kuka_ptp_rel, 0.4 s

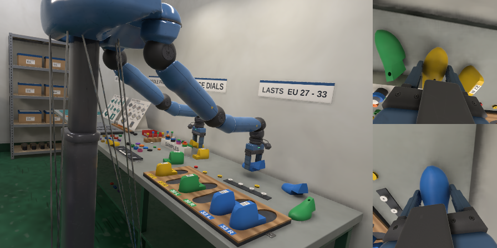R joints -1 47 42 0 -89 -89, 688 -203 55, 0 0 -100, 100 1 0, 73. L joints 5 50 35 0 -86 -7, 695 267 54, 0 0 -100, -4 -100 0, 59. Torso joints 728. Base. Camera -360 -992 436, 59 79 -15, 80 -59 9

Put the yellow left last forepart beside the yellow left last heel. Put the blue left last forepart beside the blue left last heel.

R: PTP_REL {A1 0.01, A2 -0.07, A3 0.00, A4 0.00, A5 0.09, A6 -0.01}
R: GRIP(63.1)
L: PTP_REL {A1 -0.01, A2 0.20, A3 -0.41, A4 0.00, A5 0.23, A6 0.01}
L: GRIP(49.0)
SET_torso({t1 33.8})
